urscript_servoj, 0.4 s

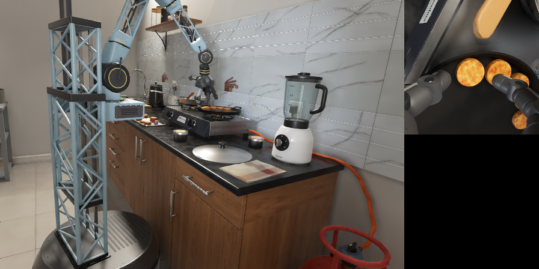R joints -4 16 -19 124 31 36 -55, 611 -65 1000, 20 17 -96, 94 26 24, 55, tips 0 -40 175, 30 113 167, 0 38 178, -30 117 163. Torso joints 481. Base. Camera -464 -1168 1157, 68 69 -23, 72 -69 7
servoj([-0.0668, 0.2867, -0.3299, 2.1639, 0.5493, 0.6207, -0.9624])
rq_move(162)
set_thumb([0.000, -0.040, 0.175])
set_index([0.030, 0.113, 0.167])
set_middle([0.000, 0.038, 0.178])
set_ring([-0.030, 0.117, 0.163])
set_torso([0.481])
set_base([0.000, 0.000, 0.0000])

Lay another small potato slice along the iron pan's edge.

servoj([-0.1993, 0.0943, -0.3646, 2.1548, 0.2719, 0.7439, -0.6946])
rq_move(159)
set_index([0.030, 0.125, 0.157])
set_middle([0.000, 0.040, 0.178])
set_ring([-0.030, 0.124, 0.157])
